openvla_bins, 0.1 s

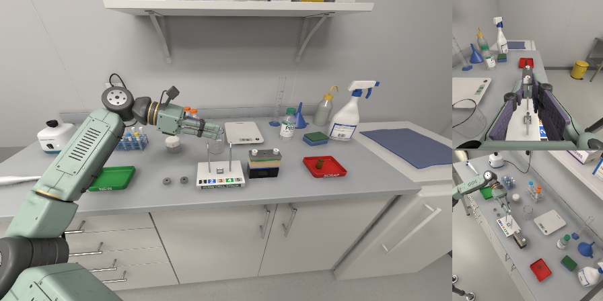R -40 -63 496, 94 22 25, 8 57 -82, 15. Base. Camera 422, 0 -82 -57

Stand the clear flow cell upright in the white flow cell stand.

128 131 130 128 128 128 22 128 128 128
